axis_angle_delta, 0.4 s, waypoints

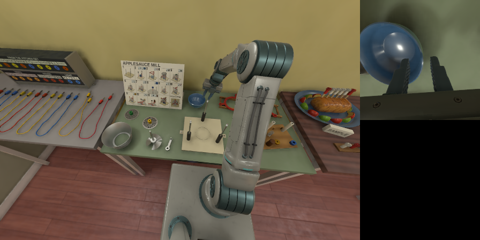R 616 52 85, 2 20 -98, -6 -98 -20, 29. Base. Camera -4 159 651, 58 7 -81, 12 -99 0

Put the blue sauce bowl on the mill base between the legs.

position: -0.1 0.5 -3.4; rotation: -0.13 0.99 -0.02 0.5
base: 0.0 0.0 0.0
